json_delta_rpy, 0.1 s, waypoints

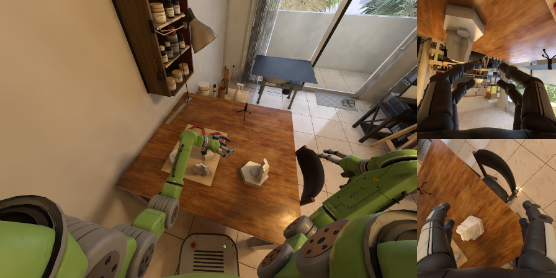R 399 -519 327, 44 -15 -88, -81 -48 -33, 126, tips 18 -74 147, 18 74 147, -18 74 147, -18 -74 147. L 569 -95 229, 23 -81 -54, 95 31 -7, 44, tips 19 30 147, 18 -30 147, -18 -29 147, -18 29 147. Base. Camera 109 1 862, 63 2 -78, 4 -100 0

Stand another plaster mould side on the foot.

{"right": {"position": {"x": 0.2, "y": 0.9, "z": 0.1}, "rotation": {"roll": -0.1, "pitch": 0.0, "yaw": 0.0}, "index": {"index_x": 0.0, "index_y": -0.1, "index_z": 0.0}, "middle": {"middle_x": 0.0, "middle_y": -0.1, "middle_z": 0.0}}, "left": {"position": {"x": -7.7, "y": 52.7, "z": -5.0}, "rotation": {"roll": 0.5, "pitch": 1.1, "yaw": -4.5}, "thumb": {"thumb_x": 0.0, "thumb_y": 0.8, "thumb_z": 0.7}, "index": {"index_x": 0.0, "index_y": -0.3, "index_z": 0.7}, "ring": {"ring_x": 0.0, "ring_y": 0.0, "ring_z": -0.1}}, "base": {"forward": 0.0, "left": -0.3, "turn_left": 0.0}}
